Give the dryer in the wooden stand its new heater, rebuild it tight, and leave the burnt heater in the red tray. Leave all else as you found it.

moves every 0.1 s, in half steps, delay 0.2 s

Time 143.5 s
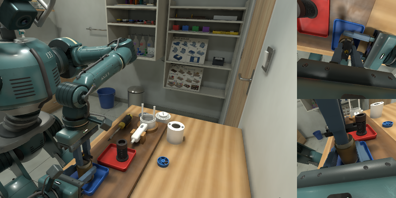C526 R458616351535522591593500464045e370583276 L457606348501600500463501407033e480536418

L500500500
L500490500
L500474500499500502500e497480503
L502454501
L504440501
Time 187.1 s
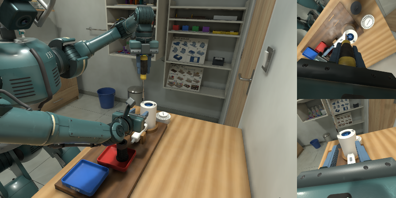C526 R498593403535517592593500464046e435544305 L500559427501600500591499542029e470521494

L499500502502378501500e492482497
L500500500500378500500
L500498500500380500500
L500500500500380500500e490482498
L498500499499388502500
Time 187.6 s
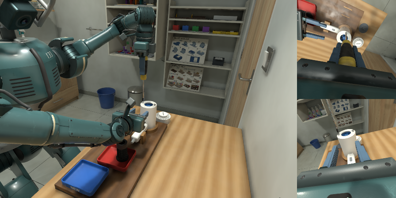C526 R497593403535517592593500464046e435543305 L500559427500600501501499600029e469517494

L498498499500400500500
L500500500500440500500
L500500500500478500500
hold
L500498500500500500500
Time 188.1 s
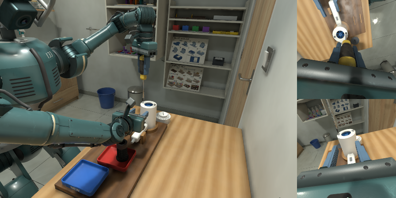C526 R497593403535517592593500464046e435543305 L500559427499600501437499578029e467514494

hold
L500500500
L500502500
L500510500500506500500
L500516500500516500500
L500512500500548500500e501506503
L500504500500584500500e504508501
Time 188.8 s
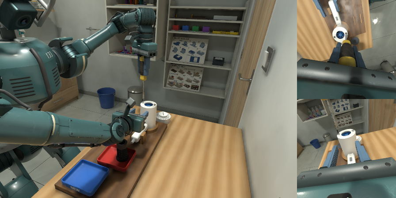C526 R497593403535517592593500464046e435543305 L500561427499600501442499581029e468515494

L500504500500608500500
L502504501500618500500e510518502
L502504501498620499500
L502504501498622499500e507516505
L500504500498624499500
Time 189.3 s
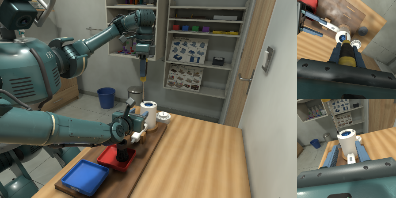C526 R497593403535517592593500464046e435544305 L500561427500600501530499595029e469518494

L501504498500622500500
L501504498500622500500e506514502
L500502500498622499500
L500502500498624499500
L500502500498622499500e506516502
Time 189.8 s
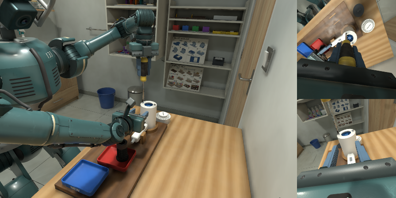C526 R497593403535517592593500464046e435544305 L500561427501600501599499514029e471522495

L501502498500620500500
L499502497500622500500e504510501
L498502499500622500500
L500502500498620499500
L500502500498620499500e504512501
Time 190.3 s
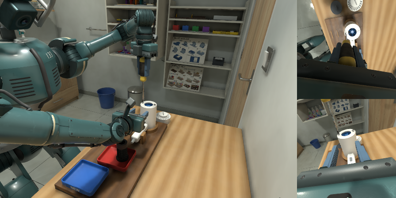C526 R497593403535517592593500464046e435543305 L500561427501600500555499417029e473526495

L500502500500622500500
L498502499500622500500
L500502500500620500500e505510498
L500502500500614500500
L500500500500598500500
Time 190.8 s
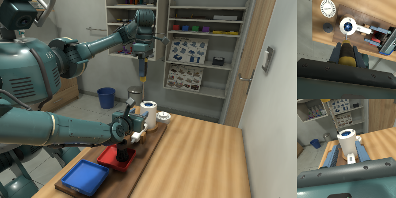C526 R497593403535517592593500464046e435544305 L500561427500600499441499419029e474529495

L500494500500554500500
L500486500500506500500
L500486500500456500500e496486500
L500494500500416500500e492484504
L500500500500394500500
